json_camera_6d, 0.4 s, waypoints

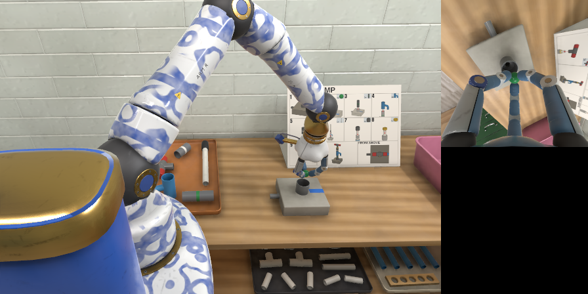R 259 73 915, 6 67 74, 76 -51 40, 15, tips 0 -15 146, 13 7 146, -14 8 146. Base. Camera 1442, -1 -84 -54
{"arm": {"position": [0.259, 0.073, 0.915], "rotation": [-0.646, -0.538, 0.542, 0.761, -0.509, 0.402], "gripper": 0.015, "thumb": [0.000, -0.015, 0.146], "index": [0.013, 0.007, 0.146], "middle": [-0.014, 0.008, 0.146]}, "base": [0.000, 0.000, 0.000]}

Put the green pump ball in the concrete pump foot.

{"arm": {"position": [0.260, 0.093, 0.928], "rotation": [-0.646, -0.537, 0.542, 0.761, -0.512, 0.400], "gripper": 0.000, "thumb": [0.000, -0.007, 0.142], "index": [0.005, 0.003, 0.142], "middle": [-0.005, 0.001, 0.141]}, "base": [0.000, 0.000, 0.000]}
